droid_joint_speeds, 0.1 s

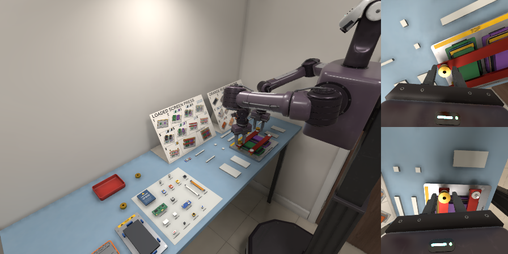R joints 82 46 -107 97 -68 -8 44, 457 -219 66, 0 0 -100, -99 -12 0, 38. L joints 83 9 -109 81 -69 -4 -45, 459 0 66, 0 0 -100, -46 -89 1, 38. Torso joints 846. Base. Camera -40 921 774, 61 -61 -51, -71 -70 -1

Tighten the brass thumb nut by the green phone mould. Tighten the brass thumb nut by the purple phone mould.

[0.17, -0.08, -0.22, -0.01, 0.08, 0.11, -2.02, 0.65, -0.28, 0.08, 0.38, -0.10, -0.26, -0.29, 1.95, 0.66, -0.002, 0.000, 0.000, 0.00]
